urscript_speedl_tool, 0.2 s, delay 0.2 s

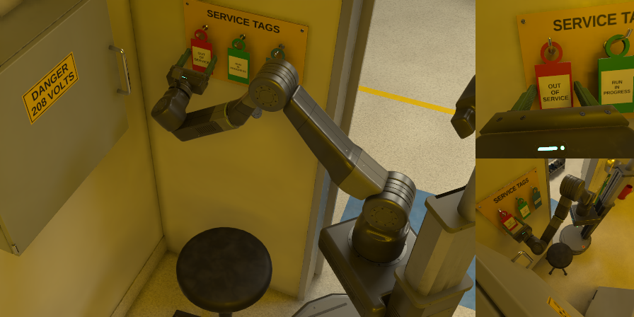R -106 987 1413, 39 -24 89, 92 1 -40, 77. Camera 2167, 0 71 71, 100 -1 0

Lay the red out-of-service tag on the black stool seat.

speedl(in_tool([0.000, 0.001, -0.002, 0.00, 0.00, 0.00]), a=5)
rq_move(91)
